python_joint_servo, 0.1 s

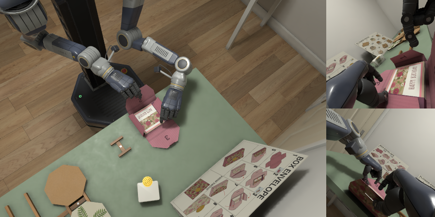R joints -1 -26 -30 123 -28 -29 15, 392 -16 85, 54 18 -82, 78 26 57, 15, tips 15 25 125, 15 68 125, 6 44 75, -10 41 66, -21 39 59. L joints -46 22 60 86 45 -75 -75, 527 30 36, 29 -42 -86, -49 71 -51, 14, tips 15 -27 124, 15 -68 125, 6 -43 74, -10 -40 66, -22 -39 60. Torso joints 561. Base. Camera 753 -239 985, -25 29 -92, 60 80 8
right.servo_j([-0.010, -0.455, -0.529, 2.146, -0.480, -0.506, 0.261])
right.gripper.move(0.015)
right.move_thumb(0.015, 0.025, 0.125)
right.move_index(0.015, 0.068, 0.125)
right.move_middle(0.006, 0.044, 0.075)
right.move_ring(-0.010, 0.041, 0.066)
right.move_little(-0.021, 0.039, 0.059)
left.servo_j([-0.798, 0.391, 1.051, 1.502, 0.783, -1.307, -1.316])
left.gripper.move(0.014)
left.move_thumb(0.015, -0.027, 0.124)
left.move_index(0.015, -0.068, 0.125)
left.move_middle(0.006, -0.043, 0.074)
left.move_ring(-0.010, -0.040, 0.066)
left.move_little(-0.022, -0.039, 0.060)
torso.move(0.561)
base.move(0.000, 0.000, 0.000)

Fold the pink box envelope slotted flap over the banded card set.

right.servo_j([0.072, -0.310, -0.624, 2.100, -0.571, -0.619, 0.387])
right.gripper.move(0.014)
right.move_thumb(0.014, 0.026, 0.124)
right.move_index(0.015, 0.067, 0.126)
right.move_ring(-0.010, 0.041, 0.065)
left.servo_j([-0.795, 0.386, 1.057, 1.474, 0.788, -1.299, -1.336])
left.gripper.move(0.036)
left.move_thumb(0.014, -0.005, 0.126)
left.move_middle(0.006, -0.044, 0.075)
